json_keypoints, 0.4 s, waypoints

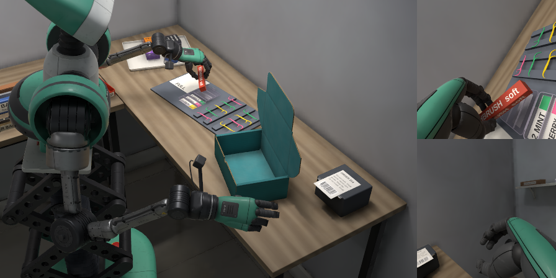R 516 -434 194, 74 35 -58, 63 -66 40, 24, tips 15 27 124, 24 66 125, 6 66 125, -10 41 66, -21 39 59. L 458 419 76, 27 21 -94, -96 2 -28, 17, tips 15 -30 124, 24 -62 125, 7 -63 125, -10 -43 56, -22 -41 51. Base. Camera 250 -1339 1120, 11 79 -61, 99 -13 0
{"right": {"points": [427.8, -476.1, 263.8, 502.1, -419.5, 185.3, 530.0, -448.6, 203.1], "thumb": [14.7, 27.1, 124.1], "index": [23.9, 66.3, 125.3], "middle": [6.0, 66.1, 125.2], "ring": [-9.7, 40.6, 66.1], "little": [-21.5, 39.1, 59.5]}, "left": {"points": [425.4, 393.7, 188.6, 440.5, 419.1, 70.9, 476.1, 418.5, 81.2], "thumb": [14.8, -30.3, 124.4], "index": [24.1, -62.1, 125.1], "middle": [6.6, -62.8, 125.2], "ring": [-9.9, -42.9, 55.9], "little": [-21.7, -41.4, 51.1]}, "base": [0.0, 0.0, 0.000]}

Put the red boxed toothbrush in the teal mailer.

{"right": {"points": [427.9, -476.1, 263.9, 502.1, -419.3, 185.4, 530.2, -448.6, 203.2], "thumb": [14.6, 27.1, 124.9], "index": [24.1, 66.6, 125.6], "middle": [6.0, 66.2, 125.3], "ring": [-9.8, 40.1, 66.0], "little": [-21.3, 39.1, 59.5]}, "left": {"points": [478.8, 256.1, 202.0, 509.6, 276.0, 87.2, 530.8, 275.0, 95.0], "thumb": [16.6, -45.9, 119.6], "index": [22.9, -54.9, 123.3], "middle": [6.2, -56.1, 122.5], "ring": [-10.0, -42.3, 56.1], "little": [-20.9, -40.5, 51.7]}, "base": [0.1, 0.1, 0.000]}
